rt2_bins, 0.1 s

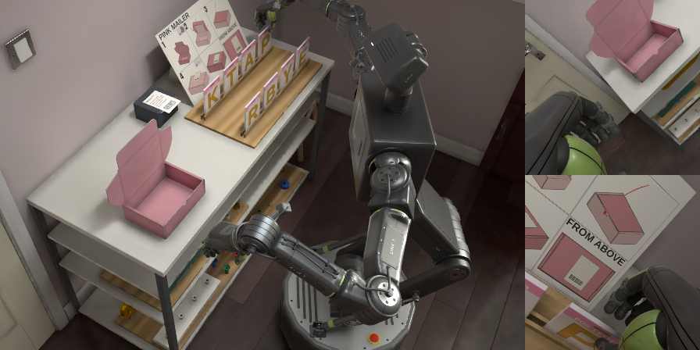R 360 -798 908, 1 1 -100, 88 -48 0, 29, tips 15 26 124, 21 69 125, 4 71 125, -12 68 122, -27 70 109. L 441 375 1061, 0 0 -100, -76 65 0, 39, tips 15 -20 124, 21 -74 125, 4 -74 126, -12 -75 122, -27 -77 109. Base. Camera 393 1152 2221, -2 -67 -75, -100 -1 4

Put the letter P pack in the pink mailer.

0 128 127 124 128 128 128 190 128 129 128 128 128 128 128 127 128 128 128 128 128 127 128 128 128 128 128 128 128 150 128 128 128 128 128 128 128 128 128 128 128 128 128 128 128 128 128 128
